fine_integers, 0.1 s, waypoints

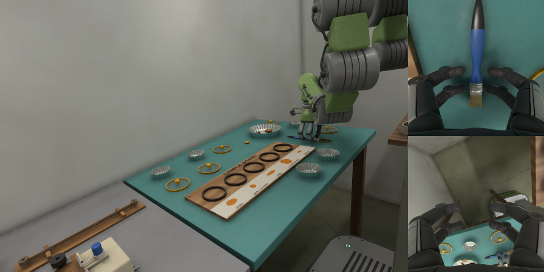R 339 -520 165, -1 -3 -100, -96 29 0, 46, tips 18 -31 131, 18 31 130, -18 31 131, -18 -31 131. L 305 -100 5, 0 0 -100, 5 -100 0, 35, tips 18 26 131, 18 -26 130, -18 -27 131, -18 26 131. Base. Camera -169 890 413, 75 -59 -30, -65 -74 -15
33931,-52035,16486,18621,-24991,213,4587,1843,-3084,13076,1842,3104,13039,-1842,3055,13086,-1842,-3116,13068,30473,-10014,519,31374,838,-59,3542,1838,2571,13078,1842,-2571,13049,-1842,-2657,13070,-1842,2577,13067,0,0,0

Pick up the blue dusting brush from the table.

33905,-52033,16487,18611,-24967,268,4512,1843,-3077,13077,1842,3114,13029,-1842,3066,13076,-1842,-3126,13059,30458,-9985,-303,31340,849,-11,3437,1839,2497,12953,1842,-2499,13021,-1842,-2697,13070,-1842,2623,13026,-4,-16,3
